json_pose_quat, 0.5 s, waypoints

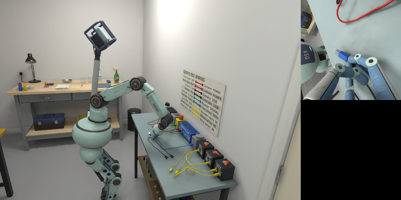R 383 -186 16, -24 56 -80, 32 -73 -61, 13, tips 0 28 102, 5 -2 141, -9 0 144. Base. Camera -18 -1521 795, 25 91 -32, 97 -26 3
{"arm": {"position": [0.383, -0.186, 0.016], "rotation": [0.313, -0.928, -0.192, 0.065], "gripper": 0.013, "thumb": [0.000, 0.028, 0.102], "index": [0.005, -0.002, 0.141], "middle": [-0.009, 0.000, 0.144]}, "base": [0.000, 0.000, 0.000]}

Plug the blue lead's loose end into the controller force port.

{"arm": {"position": [0.411, -0.203, 0.100], "rotation": [0.261, -0.960, 0.055, -0.086], "gripper": 0.015, "index": [-0.010, -0.004, 0.131], "middle": [0.007, -0.002, 0.135]}}
